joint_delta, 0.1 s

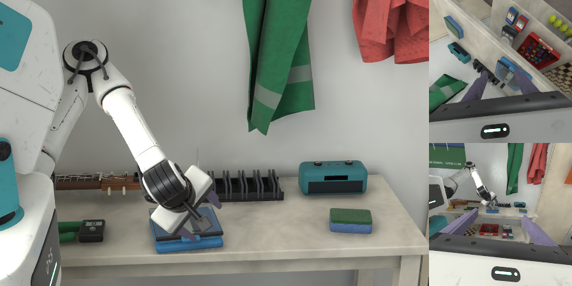R joints 38 25 -2 104 -68 86 -35, 440 -84 249, -1 100 -7, 100 0 -9, 128. L joints -28 129 21 138 -111 92 20, 380 448 103, 29 70 -65, -65 -36 -67, 74. Torso joints 276. Camera 327 -869 779, 6 93 -36, 100 -6 0

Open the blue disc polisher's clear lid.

R501500500500500500500500 L408539494520426528604500
